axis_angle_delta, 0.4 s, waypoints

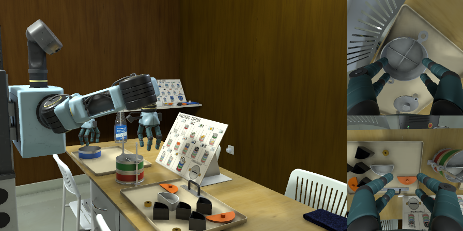R 415 -182 214, 3 1 -100, 5 100 1, 45, tips 19 -31 131, 19 30 131, -19 30 131, -19 -30 131. L 386 468 93, 0 0 -100, 84 54 0, 66, tips 19 41 131, 19 -41 131, -19 -41 131, -19 41 131. Base. Camera -167 -1255 524, 54 83 -16, 84 -54 1

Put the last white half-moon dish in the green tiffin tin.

right position: -0.3 -9.6 -6.1; rotation: -0.28 -0.94 -0.18 2.6; gripper: 4.4; thumb: 0.0 0.0 0.0; index: 0.0 0.0 0.0; middle: 0.0 0.0 0.0; ring: 0.0 -0.1 0.1
left position: 0.0 0.0 0.0; rotation: 0.99 -0.11 0.08 0.1; gripper: 6.6; thumb: 0.0 0.0 0.0; index: 0.0 0.0 0.0; middle: 0.0 0.0 0.0; ring: 0.0 0.1 0.0
base: 0.0 0.0 0.0
